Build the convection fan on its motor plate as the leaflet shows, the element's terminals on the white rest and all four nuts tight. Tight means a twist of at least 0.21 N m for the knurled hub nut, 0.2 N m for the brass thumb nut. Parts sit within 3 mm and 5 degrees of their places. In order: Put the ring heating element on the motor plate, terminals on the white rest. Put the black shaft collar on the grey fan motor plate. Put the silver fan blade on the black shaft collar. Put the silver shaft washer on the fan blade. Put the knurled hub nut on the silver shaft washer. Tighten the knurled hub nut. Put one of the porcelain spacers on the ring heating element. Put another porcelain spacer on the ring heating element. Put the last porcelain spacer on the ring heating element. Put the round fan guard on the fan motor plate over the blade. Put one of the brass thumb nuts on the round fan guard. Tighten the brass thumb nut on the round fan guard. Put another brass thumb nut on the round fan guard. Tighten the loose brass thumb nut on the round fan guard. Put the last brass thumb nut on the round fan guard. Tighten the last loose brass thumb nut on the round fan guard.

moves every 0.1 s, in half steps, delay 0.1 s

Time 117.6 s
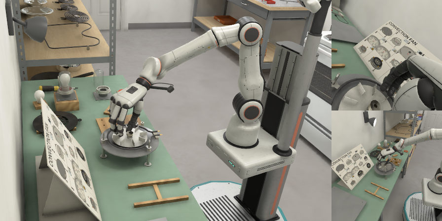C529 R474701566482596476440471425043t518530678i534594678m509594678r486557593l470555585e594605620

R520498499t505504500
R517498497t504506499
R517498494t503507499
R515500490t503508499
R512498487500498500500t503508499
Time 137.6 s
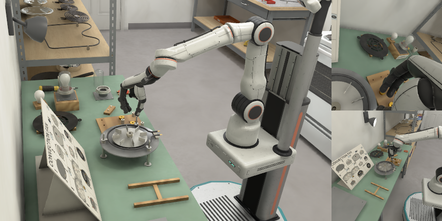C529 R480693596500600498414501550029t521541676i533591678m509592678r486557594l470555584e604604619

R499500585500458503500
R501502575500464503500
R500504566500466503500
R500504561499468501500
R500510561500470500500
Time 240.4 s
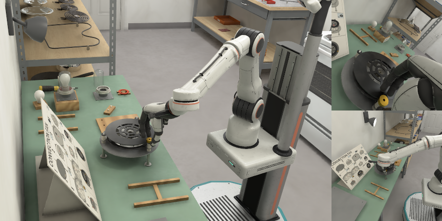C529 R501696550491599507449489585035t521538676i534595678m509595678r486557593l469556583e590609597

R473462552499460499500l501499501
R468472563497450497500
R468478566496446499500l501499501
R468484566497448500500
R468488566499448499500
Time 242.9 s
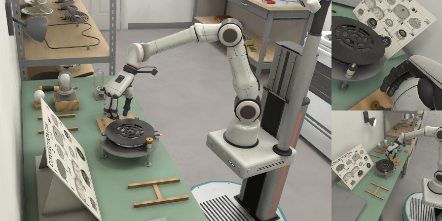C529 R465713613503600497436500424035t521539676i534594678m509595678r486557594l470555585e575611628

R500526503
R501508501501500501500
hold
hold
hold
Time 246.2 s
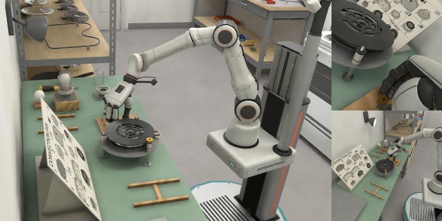C529 R466722614502600499436500423018t521546678i534586678m509585678r486557594l470555585e573612628

Rt501510497i499498499m500496498r500500496l501500496
Rt501512497i499495498m500494498r500500496l501501496
R501496501r500500496l501501496
R501492501t501512497i499494498m499493498r500500496l501501496
R500484500r500500496
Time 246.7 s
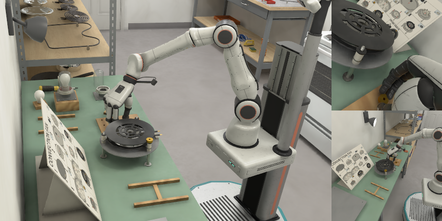C529 R466722614502600499436500423017t522547676i534587678m509585678r486557589l470556580e573612628

R501478499r500501496l500501497
R503474500t500511497r500501496l500501497
R503474500
R500480500r499501496l500501497
R500488500
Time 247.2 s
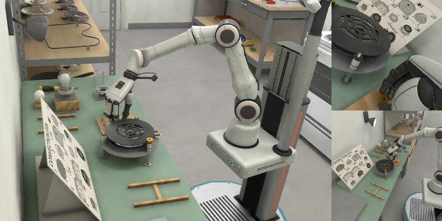C529 R466716614502600499436500423017t522547676i534587678m508584678r486558583l470558575e575611628

hold
Rr500502498l500501499
hold
R501486499
R501460499t499511497r499502499
R500434489500498500500
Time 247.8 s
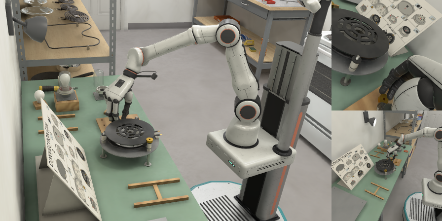C529 R465712613502600498436500423017t522547676i534587678m508584678r486560580l469559572e576610628

R498416479500496500500
R493414461500494500500
R490420444500490500500
R487438424500486500500
R483456410499486501500
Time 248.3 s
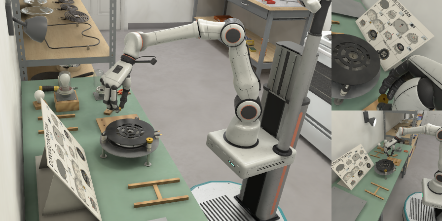C529 R464693603501600499441500419017t522547676i534586678m508584678r485561579l469559572e579609625

R482476403499484501500
R482488400499484501500
R483496401496484502500
R483500401496484502500
R485504414497486503500
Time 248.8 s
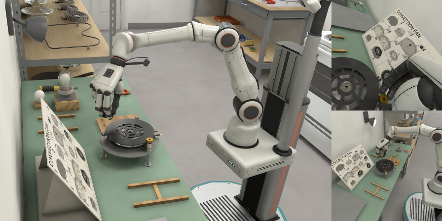C529 R458689577501600499454499411017t522547676i534586678m508584678r485561579l469559572e571612619

R487508424497488503500
R490510441497490503500
R493514458497494503500
R498512476497496503500
R500506492
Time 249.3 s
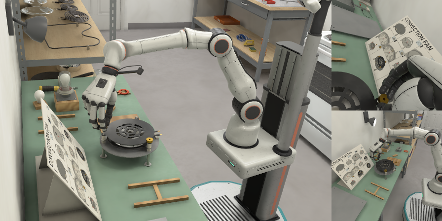C529 R455692559500600498463498407017t522547676i534586678m508584678r485561579l469559572e563617613

hold
hold
R501498501
hold
R501500501
R501504501501500499500
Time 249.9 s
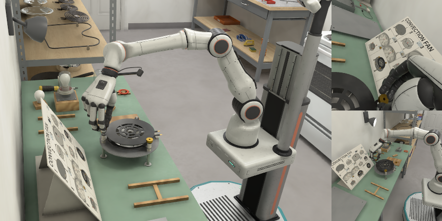C529 R455692559500600497463497407017t522547676i534586678m508584678r485561579l469559572e563617613

R501506501
R501506501503500500500
R501504501
R503502500
R503502500
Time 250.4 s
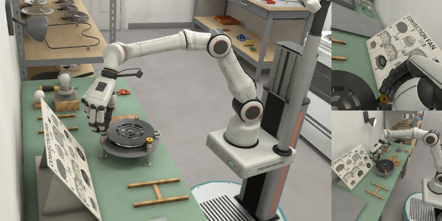C529 R455694559500600499463499407017t522547676i534586678m508584678r485561579l469559572e563618613

R501502501
R501504501
R501504501
R501504501
R501504501
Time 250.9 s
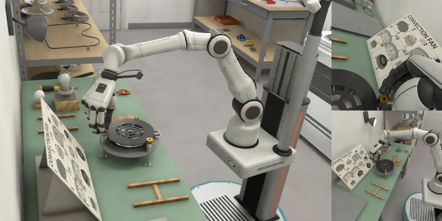C529 R455696559500600499463499407017t522547676i534586678m508584678r485561579l469559572e562618613

hold
R501500501
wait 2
R501500501500516500500t498511497
R501500501500532500500
R503498500501538501500
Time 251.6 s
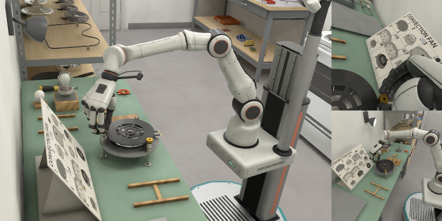C529 R455696559500600499456499410017t521547676i534586678m508584678r485561579l469559572e565616613

R501498501501538501500
R503498503501538501500
R503498503501538501500
R501498501501536501500
R501498501501534501500
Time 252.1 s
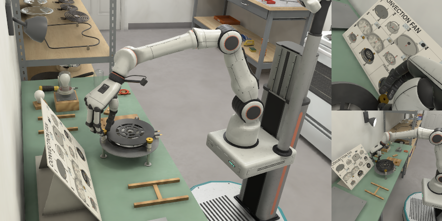C529 R455696559501600499427500432017t520547676i534586678m508585678r485561579l469559572e574612612

R501498501501522501500t501511497
hold
hold
Rt501508498i499496499m500495498
Rt500503499i500499499m500498499
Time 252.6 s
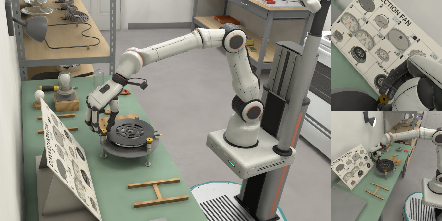C529 R455696559500600500418500442017t521547677i534586678m508584678r485561579l469559572e576611612

Rt500499500i500501500m500501500
Rt499499500i500501500m500502500
Rt499498500i500502500m500502500
Rt500498500i500502500m500502500
Rt500495500i500506500m500507500r500499502l500499502
Rt501493500i500507500m500508500l500500504
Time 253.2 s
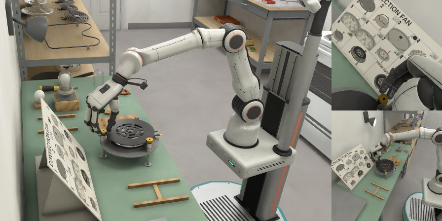C529 R455696559500600500418500442025t520543677i534590678m508589678r485561580l469559573e576611612

Rt501495500i500505500r500497508l500499505
Rr500498506l502497508
hold
Rr500500503l501499503
R503498500499500501500r500500503l500500503
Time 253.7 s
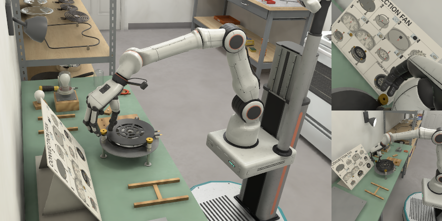C529 R455696559500600500418500442035t521538677i534595678m508595678r486558588l470556582e576611612

R501496499492494509500r500500503
R500494497483488517500r500500503
R499494499479486522500r500500503l501499501
R499494499481488523500
R498496493489492514500
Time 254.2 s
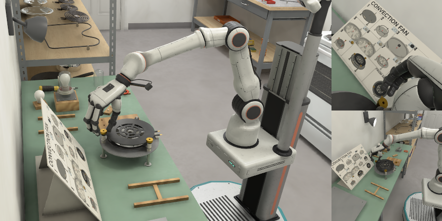C529 R454695557486598487426481436037t521536677i534595678m508595678r486558593l469555585e580609615

R501498484r500500501
R501500479497500500500
R501500479497500500500t501506499
R497502480t502508499
R491502480t501510499
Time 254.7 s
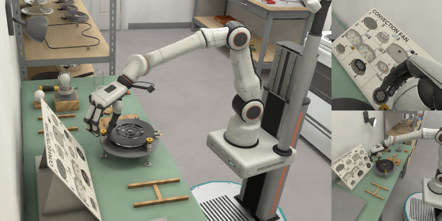C529 R454695553484598485427478435042t521531677i534595678m508595678r486557593l470555585e580609614

R485502483t501511498
R483502486499498501500t499512498
R481500493t497510498
R482496499t495506499
R482496505
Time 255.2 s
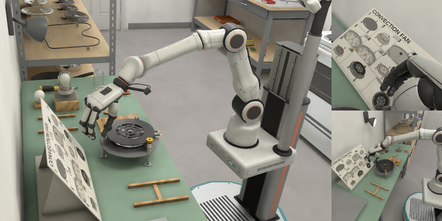C529 R450695550485598484428478435029t525544676i534595678m508595678r486557594l470555585e576611612

R482498508t494499500
R485500513500498500500t495497500
R488500516t496494501
R492498517t497493501
R496498518t497491502
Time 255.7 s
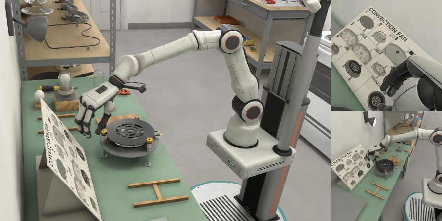C529 R446695552485598484428478434028t521546675i534595678m508595678r486557594l470555585e573612612

R501500520t498490502
R505500521499498501500t499489502
R510502518t500489502
R515502517t502488502
R519502512t503490501
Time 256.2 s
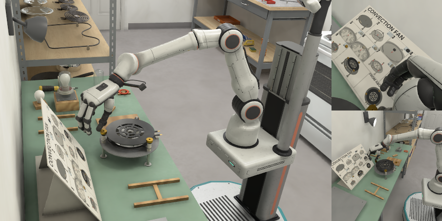C529 R446695557484597483429477434034t517539676i534595678m508595678r486557594l470555585e573612614

R520500508t504493501
R523498502501498499500t505497500
R521498498
R521500492t506501500
R521500490
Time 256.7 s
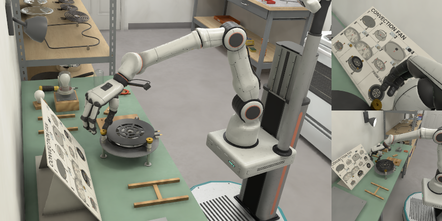C529 R451695558484597484430478433042t519532677i534595678m508595678r486557594l470555585e578610615

R517500485t505503500
R514502483t505504500
R509502481t505506500
R504500479499498501500t505507500
R498500479499498501500t504508500
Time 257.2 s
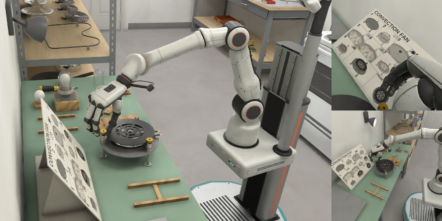C529 R454695554485598484430478432042t524532677i534595678m508595678r486557594l470555585e579609614

R494502480t502509499
R490502485t499508499
R486500489t497507499
R483498492499498501500t496506499
R482498496t495504499
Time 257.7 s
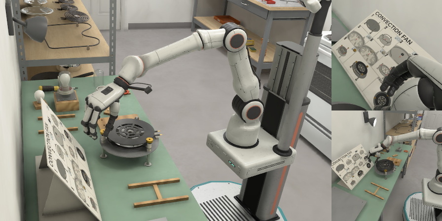C529 R452695550485598484430478432034t526540677i534595678m508595678r486557594l470555585e577611613

R480498503t494502499
R482498508t494499499
R485498513t494497500
R488498516500498500500t494495500
Rt495493501
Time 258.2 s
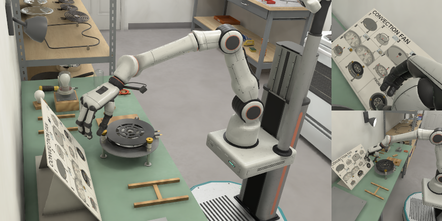C529 R447695551485597483431478431029t522545675i534595678m508595678r486557594l470555585e572613613

Rt495492501
R502500504t497491501
Rt498490502
Rt499489502
R502502507t499489502
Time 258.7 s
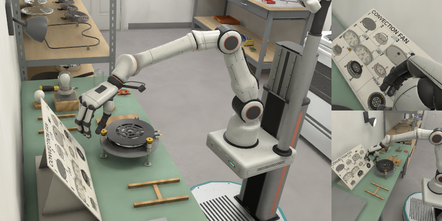C529 R446695551485597483431478431031t519543675i534595678m508595678r486557594l470555585e572613613

R500502514t500488502
R501502520t500487502
R503502523t501486502
R508502521500498500500t502486503
R513502518t503485503
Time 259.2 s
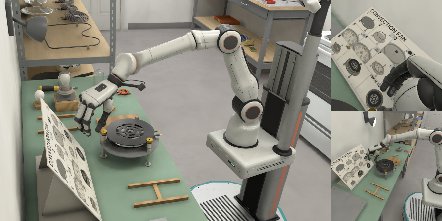C529 R446694555485597483432477431035t518538676i534595678m508595678r486557594l470555585e572613614

R516502515t504488502
R519502509t505493501
R521500507t505499500
R520498502t505502500
R523500499t506502500
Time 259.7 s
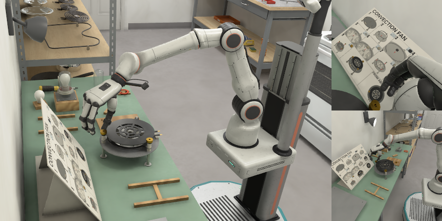C529 R449695558484597483432477430041t518532677i534595678m508595678r486557594l470555585e576611615

R522500494500498497500t507501500
R522500488t508500500
R518502484t507502500
R514502480t506504500
R508502480t505505500
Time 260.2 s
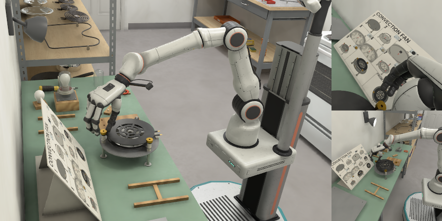C529 R454695555486598483433478429042t522532677i534595678m508595678r486557594l470555585e578610615

R502502480t504506499
R498502479499498501500t502507499
R494502480t501508499
R488500483t499507499
R486500489t497506499
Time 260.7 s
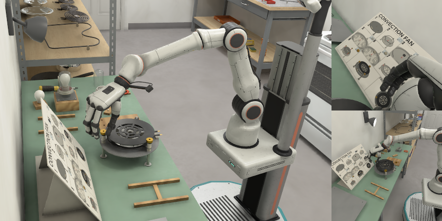C529 R453695551486598483433478429037t527536677i534595678m508595678r486557594l470555585e577610614

R483498495t496504499
R483498500t495502500
R482498505t494500500
R483498509500498500500t493499500
R485498513t493496500
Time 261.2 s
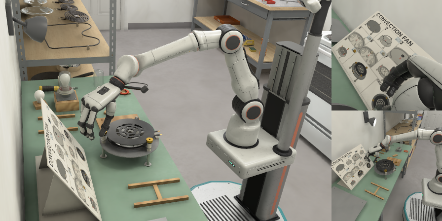C529 R449695549486597483433478429030t525543676i534595678m508595678r486557594l470555585e573612612

R486498517
R492500520t495493501
R496500521499498501500t496492501
R502500521t497490502
R505500521t499490502
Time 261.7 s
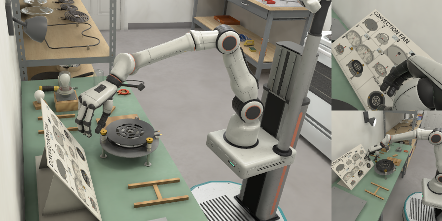C529 R446695553486597482434477428031t518543675i534595678m508595678r486557594l470555585e570613613

R510500518t501490502
R516502515t502491501
R519500512500498500500t504493501
R520500508t505494501
R521500504t506497501
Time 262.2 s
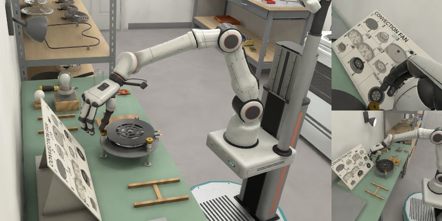C529 R448695557485597482435477428040t517534677i534595678m508595678r486557594l470555585e573612615

R523500499501500499500t506500500
R522498494t506501500
R521498490t508500501
R521498484t511499501
R515502481499498499500t510502500
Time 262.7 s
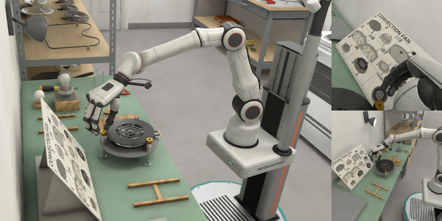C529 R453695557485597483435477427041t518533677i534595678m508595678r486557594l470555585e576610615

R509502479t508505500
R504502479t505506499
R498502479t502507499
R494500483t499506499
R491498486t497504500
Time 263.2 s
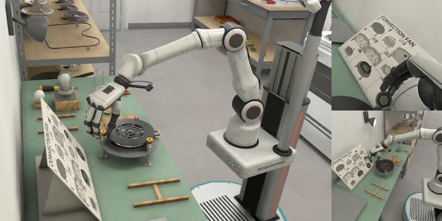C529 R454695551486597482436478427037t528537677i534595678m508595678r486557594l470555585e576611614

R487498490t496503500
R484498493500498500500t495502500
R487498499t494500499
R493498502t494499500
Rt494498500
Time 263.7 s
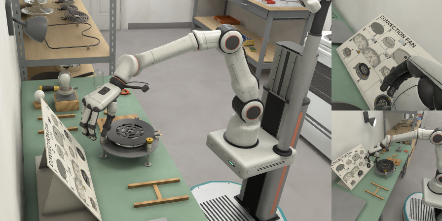C529 R451695549487598482436478426032t525541676i534595678m508595678r486557594l470555585e572612613

Rt493497500
hold
R496498507t493496500
R489498509t493495500
R483498512t492494500
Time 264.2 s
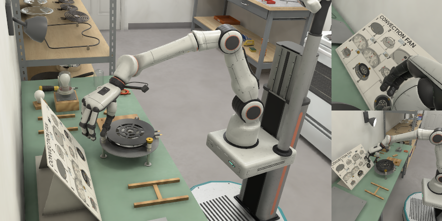C529 R450695549487598482436478426032t524541676i534595678m508595678r486557594l470555585e572612613

R483498515500498503500
R488500519t493492501
R491502521t495491502
R495502523500498500500t497490502
R501500523t499489502
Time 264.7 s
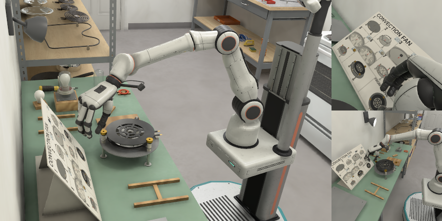C529 R446695552486597482437477426033t516540676i534595678m508595678r486557594l470555585e569614613

R506500522t501490502
R510500518t502491502
R513500515t504494501
R516500512t505498500
R519500509500498500500t505501500
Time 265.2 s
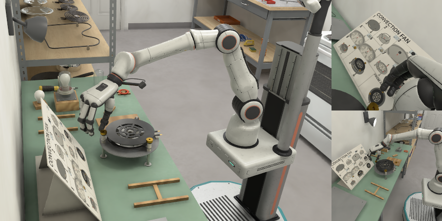C529 R448695557486597482437477425043t517531678i534595678m508595678r486557594l470555585e571613615

R520498505t505503500
R521498501t506504500
R521498495t506504500
R522498488t508502500
R522498482500500497500t510502500
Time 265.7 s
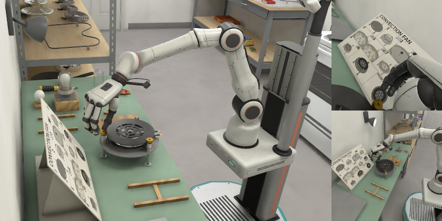C529 R452695557485597482439477425037t514537676i534595678m508595678r486557594l470555585e575611616

R518500478t513501500
R511502477t511505499
R505502477499498499500t509508499
R499502477t506509499
R494500483t501507499
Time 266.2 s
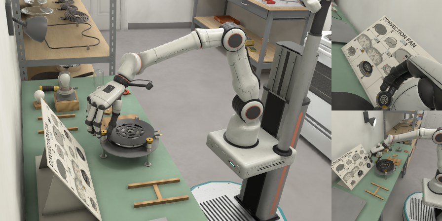C529 R455695552487598482439478424037t528537677i534595678m508595678r486557594l470555585e576611615

R491498486t498504500
R488498489t496501500
R486498492t494497501
R486496498t494496500
R483498503t493496500
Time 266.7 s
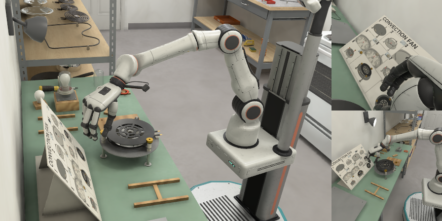C529 R451695549488598482439478424033t527540677i534595678m508595678r486557594l470555585e572612613

R482498508500498503500t492497500
R481500515t490498500
R482500519t487498500
R488502522500498500500t490495500
R494502524t491493501
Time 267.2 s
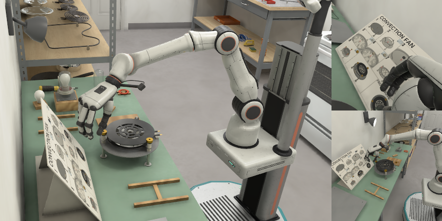C529 R447695550487597482439478424031t521543676i534595678m508595678r486557594l470555585e569614613

R499500524t495492501
R505498521500498500500t499492502
R508498518t502495501
R512500517500498500500t504497501
R516498512t505499500
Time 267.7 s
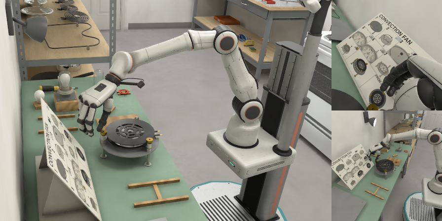C529 R447695556487597481441478423040t516534677i534595678m508595678r486557594l470555585e569614615

R519498509t505500500
R520498505t505501500
R521500501t506502500
R521498495500498500500t506503500
R518500492504498496500t507503500
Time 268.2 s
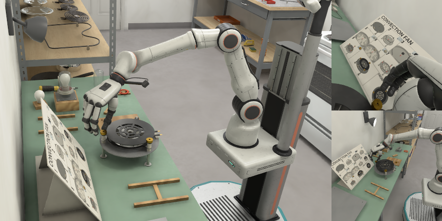C529 R451695558487597481442477422038t516536677i534595678m508595678r486557594l470555585e573612616

R514502494510500487500t510502500
R511504497512500481500t512501500
R506506503514500480500t509503500
R503506506516500480500
R502504507516500480500t498501500
